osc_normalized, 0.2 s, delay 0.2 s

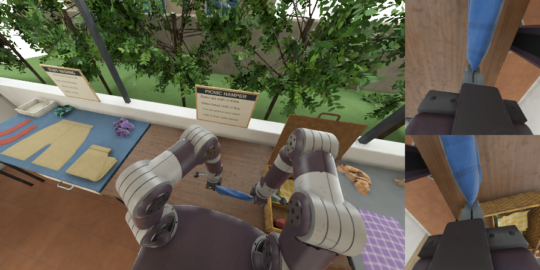R 309 -196 183, 1 -1 -100, 100 -6 1, 7. L 320 45 183, 0 0 -100, -100 4 0, 6. Base. Head 15 48. Camera 18 20 959, 64 17 -74, 26 -97 0

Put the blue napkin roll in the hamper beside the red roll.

[-0.001, 0.004, 0.001, 0.000, 0.000, 0.000, 0.86, -0.001, 0.004, 0.000, 0.000, 0.000, 0.000, 0.88, 0.000, -0.034, 0.000, 0.000, 0.000]
